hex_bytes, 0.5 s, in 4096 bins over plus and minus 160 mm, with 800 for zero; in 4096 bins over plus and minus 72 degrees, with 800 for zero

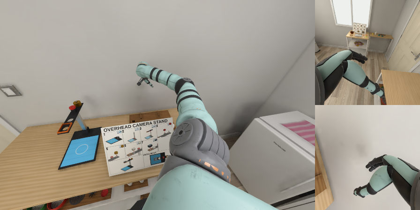R -55 367 755, 48 84 26, -49 1 87, 62, tips 12 2 104, 18 76 105, 3 77 106. L -529 127 -129, -35 66 67, 82 -14 56, 81, tips 13 10 103, 18 -89 104, 3 -89 105. Base. Head -60 37. Camera 723, 1 60 80, 100 -1 0

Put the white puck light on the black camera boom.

7BB7ED83F7FE8088013B88008008008008008008008008007FC86F7D680880380900080080080080080080080080080055850467A800800
